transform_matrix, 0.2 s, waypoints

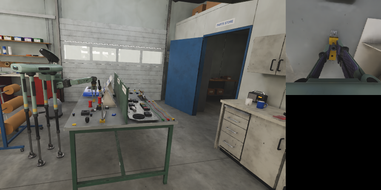R 514 -411 71, 0 0 -100, 82 -58 0, 17. Base. Camera -826 -2176 629, 80 55 -23, 57 -82 6
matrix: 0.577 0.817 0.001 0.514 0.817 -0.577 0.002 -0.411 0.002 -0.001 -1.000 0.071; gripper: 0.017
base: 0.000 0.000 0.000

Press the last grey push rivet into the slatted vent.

matrix: 0.570 0.821 0.027 0.526 0.821 -0.569 -0.035 -0.391 -0.013 0.042 -0.999 0.093; gripper: 0.010
